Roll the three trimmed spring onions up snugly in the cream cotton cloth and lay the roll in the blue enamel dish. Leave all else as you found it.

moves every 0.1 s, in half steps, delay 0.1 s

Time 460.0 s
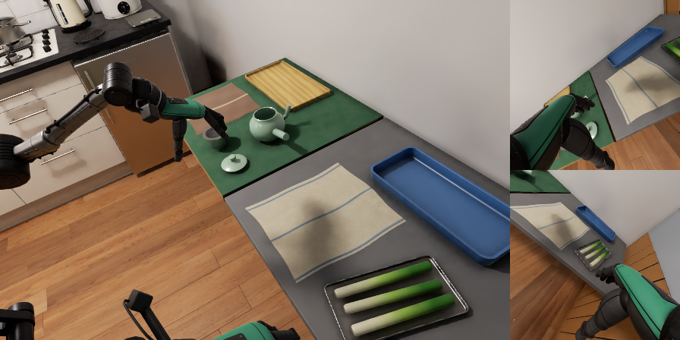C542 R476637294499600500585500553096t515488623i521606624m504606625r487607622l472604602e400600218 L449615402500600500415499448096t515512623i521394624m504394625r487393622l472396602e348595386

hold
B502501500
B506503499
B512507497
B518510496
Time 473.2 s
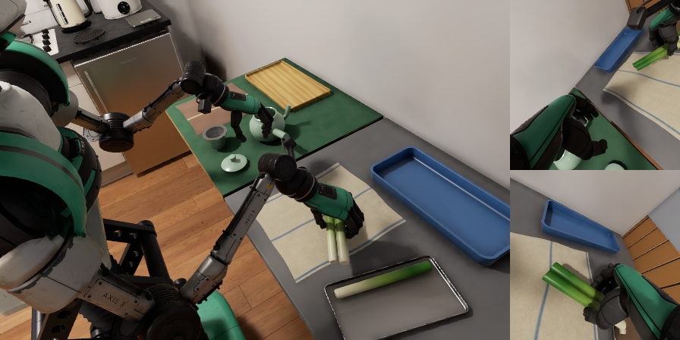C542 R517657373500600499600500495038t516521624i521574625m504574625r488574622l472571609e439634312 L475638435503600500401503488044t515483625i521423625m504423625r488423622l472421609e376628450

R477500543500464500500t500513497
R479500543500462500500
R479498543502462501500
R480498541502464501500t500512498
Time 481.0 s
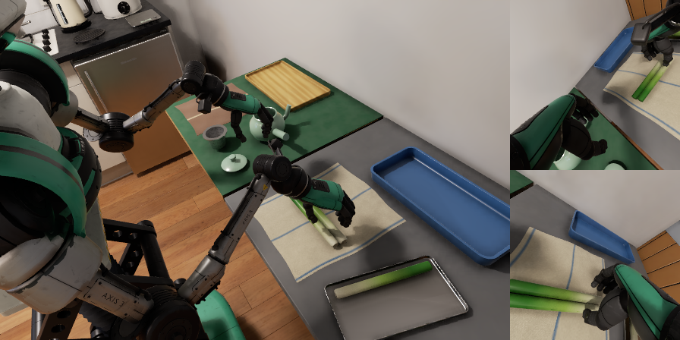C542 R514660379500600500600500508043t516518624i521576626m504577625r488577622l472579609e438635312 L475638435503600500401503488044t515483625i521423625m504423625r488423622l472421609e376628450

R520496467498536499500m500499500e513494506
R521496466498536499500t499500500m500499500r500499500l500498500e511496509
R519498467500536500500m500498500e515494506
R519496467500538500500t500501500i500499500r500498500e522490499
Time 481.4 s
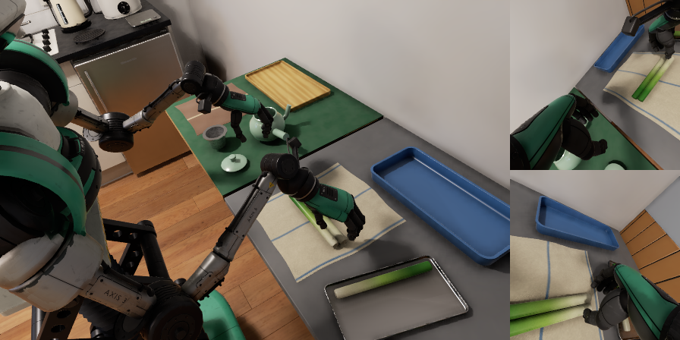C542 R519659372500600500598500481042t515519624i521575626m504576625r488576622l472578609e440634314 L475638435503600500401503488044t515483625i521423625m504423625r488423622l472421609e376628450

R519496465498538499500t501503500i500497500m500499500e521488502
R520496467498536499500t500501500i500498500m500499500l500499500e515492511
R519498467500536500500t500503500i500498500
R519496467500536500500t500501500m500499500r500499500l501498500
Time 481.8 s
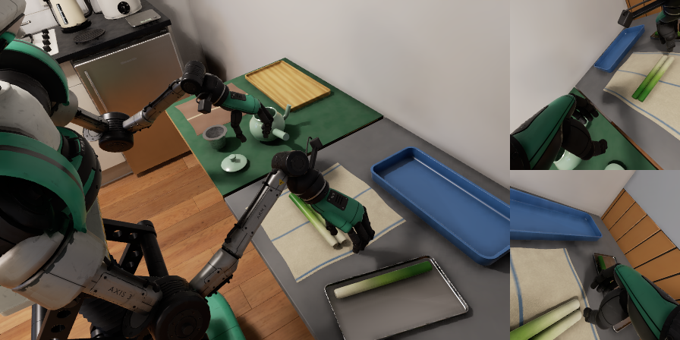C542 R523659365500600500589500455038t515520624i521572626m504574625r488574622l472576609e443632315 L475637435503600500401503488044t515483625i521423625m504423625r488423622l472421609e376628450

R519496467500536500500m500499500
R519496467500538500500m500499500r500498500
R519498467500538500500m500499500l500499500
R519498467500536500500t500501500i500499500m500499500
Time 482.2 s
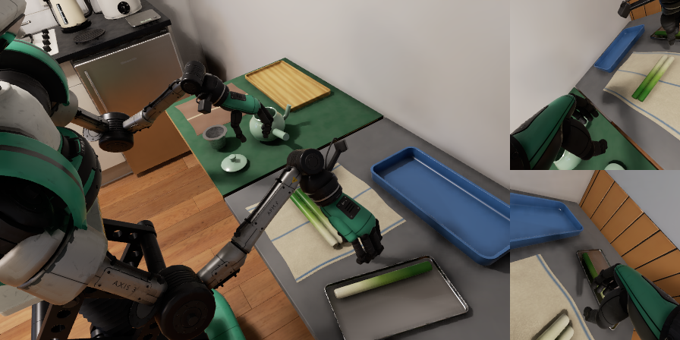C542 R527658358500600500574500433036t515522624i521572626m504573625r488573622l473575609e446631319 L475638435503600500401503488044t515483625i521423625m504423625r488423622l472421609e376628450

R519496467498536499500t500503499i500498499
R520496467498536499500t500501500i500499500r500499500l500499500
R520498467500536500500t500502500i500498500
R519498467500536500500t500499500i500500501r500499500l500499500
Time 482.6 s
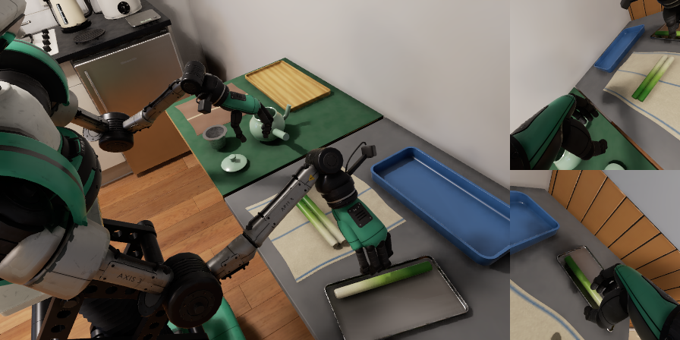C542 R531658351500600500554500416033t515523624i521570625m504572625r488572622l473574609e449628323 L475638435503600500401503488044t515483625i521423625m504423625r488423622l472421609e376628450

R519496467500536500500t500502500i500499500r500499500l500499500
R517496470500534500500t500506499i500496499m500498500
R514496478498526499500t500499500i500500499m500501500
R509498484498518499500t500499500i500501500m500498500
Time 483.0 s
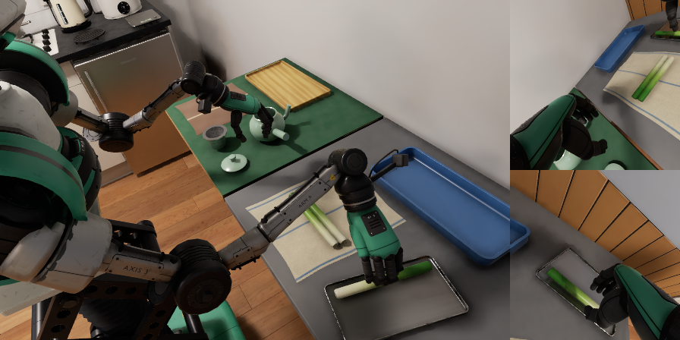C542 R535657344500600500530500405030t515525624i521569625m504572625r488571622l472573609e454624327 L475638435503600500401503488044t515483625i521423625m504423625r488423622l472421609e376628450

Rt500497501
R502500496500502500500
hold
hold
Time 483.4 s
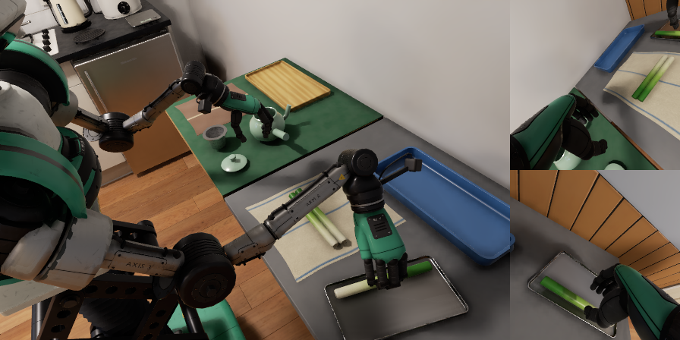C542 R537657342500600500522500402031t515524624i521570625m504570625r488571622l472573609e456622327 L475638435503600500401503488044t515483625i521423625m504423625r488423622l472421609e376628450

R500506500
R499516502
R499530502
R500538500t500502500i500499500m500499500r499498500l500498500
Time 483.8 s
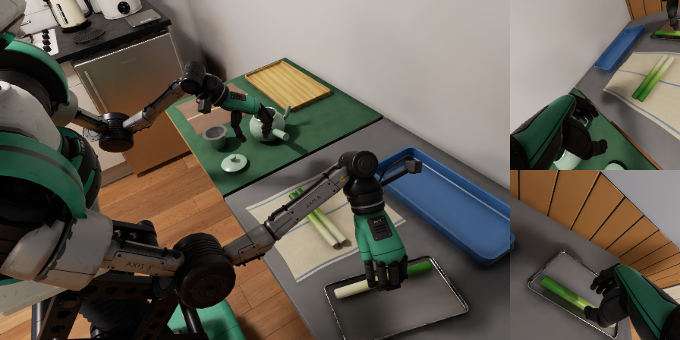C542 R537659342500600500522500402031t515524625i521570625m504570625r488571622l472573609e456623328 L475638435503600500401503488044t515483625i521423625m504423625r488423622l472421609e376628450

R502534496500502500500t500505499i500498500
R502522494t500503500m500499500r500498500l500498500
R503510493t500503499r500498500l500498500
R502506490t500507499i500497499m500498500
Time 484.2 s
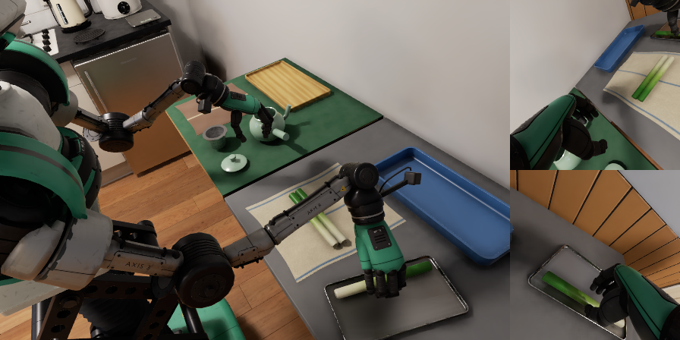C542 R537666341500600500521500402027t515527624i521568625m504569625r487569622l472571609e455623328 L475638435503600500401503488044t515483625i521423625m504423625r488423622l472421609e376628450

R501506492t500501500i500499500m500501500r500497500l500497500
R500508496t500504500i500498500m500499500r500496500l500495500
R498508499t500503499i500498500r500496500l500496500
R500508500t501505499i500497500m500498500r500497500l500497500
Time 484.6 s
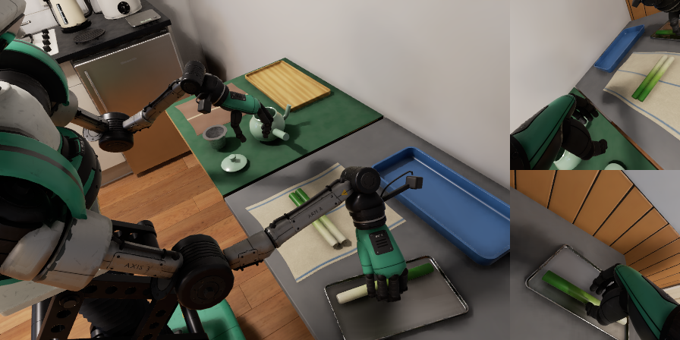C542 R537667340500600500521500402023t515530624i521566625m504568625r487566622l472567609e455623327 L475638435503600500401503488044t515483625i521423625m504423625r488423622l472421609e376628450

R500504500t500505499i500496499m500498500r500497500l500498500
R499502502r500498499
Rm500498500l500498500
Rt501505499
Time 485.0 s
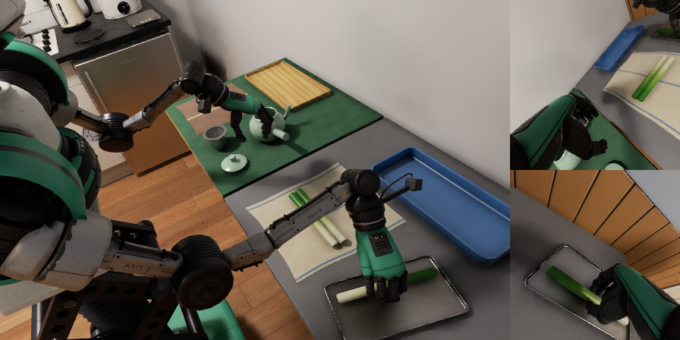C542 R537668340500600499521499402018t515532624i521564625m504566625r487563622l472564609e455623327 L475638435503600500401503488044t515483625i521423625m504423625r488423622l472421609e376628450

Rr500499500
Ri500496500
hold
Rm500498499l500499500
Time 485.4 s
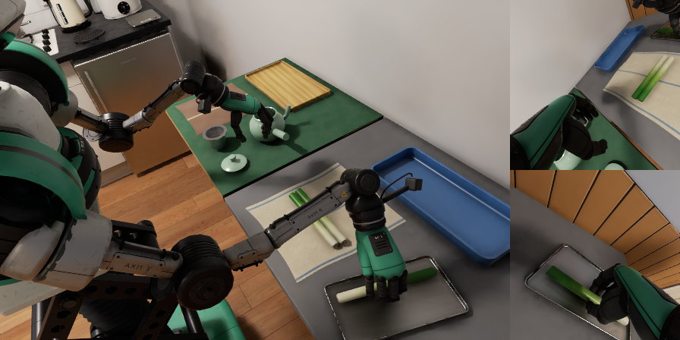C542 R537668340500600499521499402018t515532624i521565625m504566625r487563622l472563609e455623327 L475638435503600500401503488044t515483625i521423625m504423625r488423622l472421609e376628450

hold
hold
R500490500
R499472502
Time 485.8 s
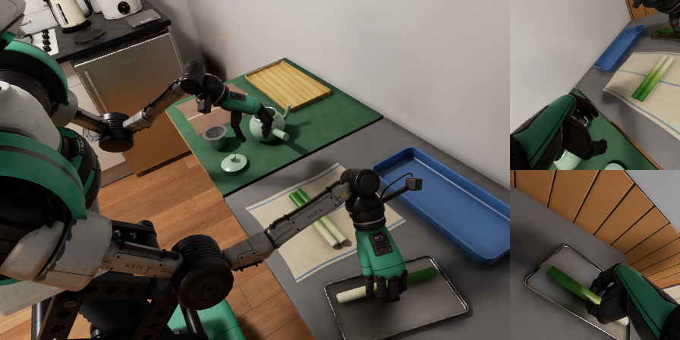C542 R537668340500600499521499402017t515532624i521564626m504565625r487563622l472562609e455623327 L475638435503600500401503488044t515483625i521423625m504423625r488423622l472421609e376628450

R498450504500498500500t500506499i499496499
R497438507500492500500m500499500l500499500e508496491
R496450515500484500500t500503499i500498499m500498500r500499500
R492472525500474500500t499496502i501500501m500500501r500498500l500498500
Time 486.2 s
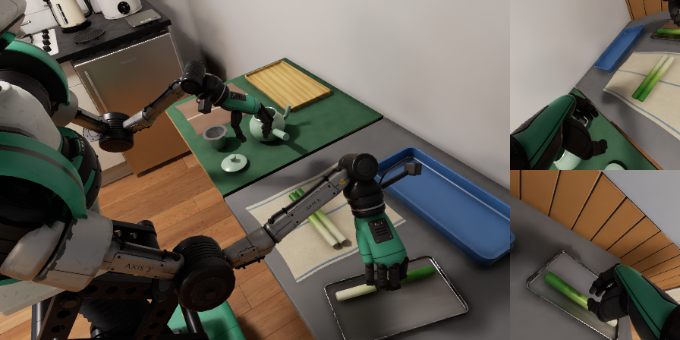C542 R537657341500600500525499403009t516538623i520560625m504563624r487562621l472561609e456623326 L475638435503600500401503488044t515483625i521423625m504423625r488423622l472421609e376628450

R490490535499468502500t499499502i501498501m500497501r500495500l501495500
R488498538499464502500i500498501m500497501r500495500
R487502540502462501500t500504500i500495500m500495500r500495500l500495500
R489500537502464501500t500505500i500494500m500495500r500495500l500496500
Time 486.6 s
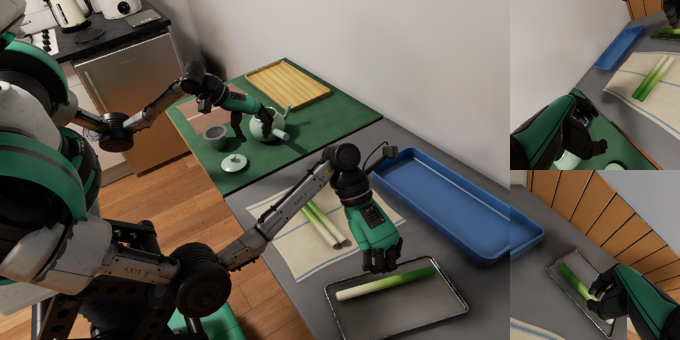C542 R535655348500600499547499412007t515537625i521558626m504560625r487557622l473557609e453625325 L475638435503600500401503488044t515483625i521423625m504423625r488423622l472421609e376628450

R492500523500478500500t500505500i500494500m500495500r500495500
Rt500504500i500495500m500495500r500496500
Rm500495500
Rt500503499i499496499m500499500
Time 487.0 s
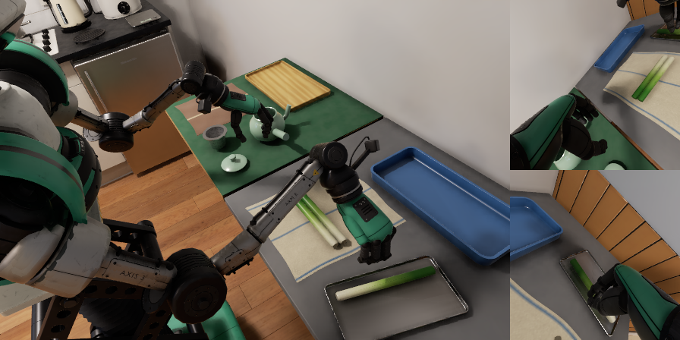C542 R533656352500600499559499419000t515541625i521553626m504554625r487552622l472553609e451627323 L475638435503600500401503488044t515483625i521423625m504423625r488423622l472421609e376628450

Ri499497499l500501500
R500500496500504500500t500496500i500504500m500507500r500507501l499507501
R502502490500510500500t501486500i500513501m500514500r500511500l499514501
R505506483500516500500t501482500i500519501m500514500r501515500l500516500
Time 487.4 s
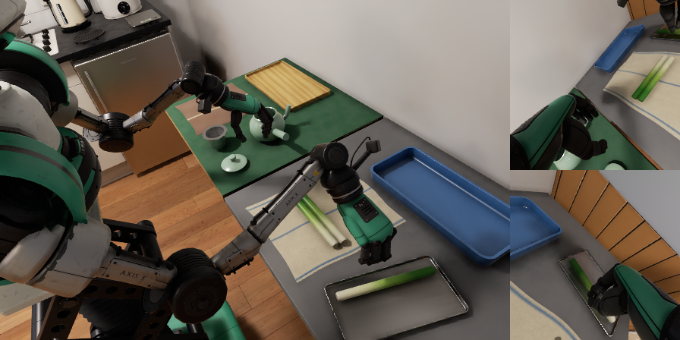C542 R533656352500600499557500418000t514540625i521553626m504557625r487555622l472557610e451627324 L475638435503600500401503488044t515483625i521423625m504423625r488423622l472421609e376628450

R508508477500520500500i500514499m500511500r501509499
R509508473500522500500r500509500l501507499
R509508473500524500500i500502499
R509508473500526500500
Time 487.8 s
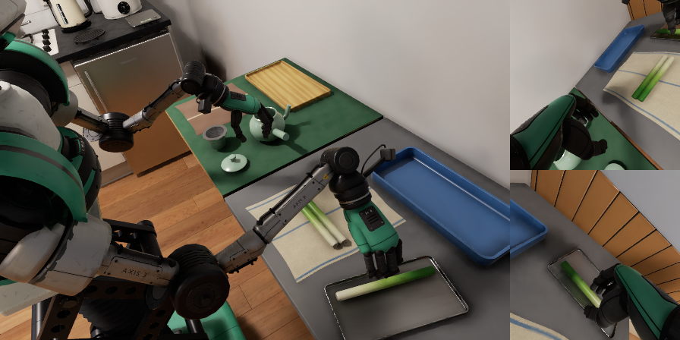C542 R535657347500600500544500410031t515524625i521569625m504570625r488568622l472572609e453626325 L475638435503600500401503488044t515483625i521423625m504423625r488423622l472421609e376628450

R507508473501526498500
R507508473501524498500
R508512475500520500500
R505522483500514500500
